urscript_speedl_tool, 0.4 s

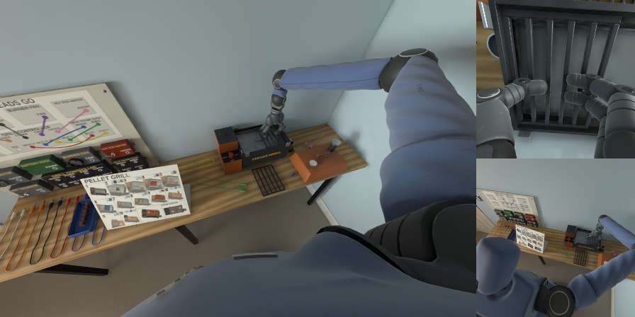R 218 730 766, 3 100 1, -95 3 -30, 28, tips 0 -25 159, 15 26 160, -15 26 160. Base. Head -14 52. Camera 851, 0 79 62, 100 0 0

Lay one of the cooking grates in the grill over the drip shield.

speedl(in_tool([-0.001, 0.000, 0.005, 0.00, 0.00, 0.00]), a=5)
rq_move(214)
set_thumb([0.000, -0.051, 0.032])
set_index([0.000, 0.040, 0.019])
set_middle([0.000, 0.041, 0.019])
set_base([0.000, 0.000, 0.000])
set_head([0.00, 0.00])
